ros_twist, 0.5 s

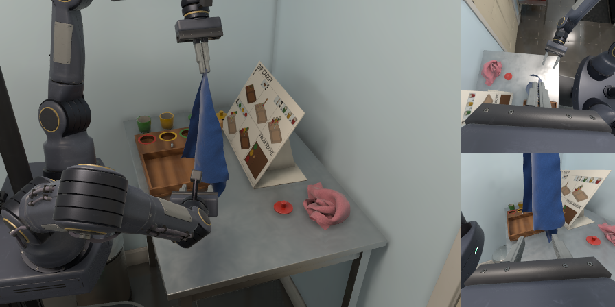R 404 -63 188, 16 93 -32, 99 -17 0, 56. L 446 89 456, 8 -52 -85, -99 -14 0, 2. Base. Camera 323 -946 900, 15 81 -56, 98 -17 2

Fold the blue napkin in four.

right_twist: {linear: {x: 0.000, y: 0.000, z: 0.000}, angular: {x: 0.00, y: 0.00, z: 0.00}}
right_gripper: {position: 0.056}
left_twist: {linear: {x: -0.001, y: 0.009, z: -0.002}, angular: {x: -0.80, y: -0.12, z: 0.00}}
left_gripper: {position: 0.000}
cmd_vel: {linear: {x: 0.000, y: 0.000}, angular: {z: 0.000}}
